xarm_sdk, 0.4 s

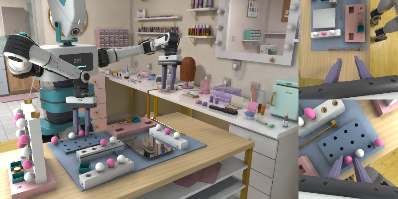R 331 -130 38, 10 -14 -99, -82 -58 0, 38. L 502 305 205, 9 -23 -97, -99 11 -11, 47. Base. Camera 1273 -780 503, -61 74 -27, 77 64 1
right.set_servo_cartesian([331.2, -129.6, 38.5, -179.9, -9.8, -54.9])
right.set_gripper_position(254)
left.set_servo_cartesian([502.1, 305.1, 205.4, -173.3, -12.6, -98.0])
left.set_gripper_position(311)
base.move(0.0, 0.0, 0.0)

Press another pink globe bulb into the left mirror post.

right.set_servo_cartesian([330.4, -129.9, 38.5, -179.9, -9.8, -54.9])
right.set_gripper_position(1)
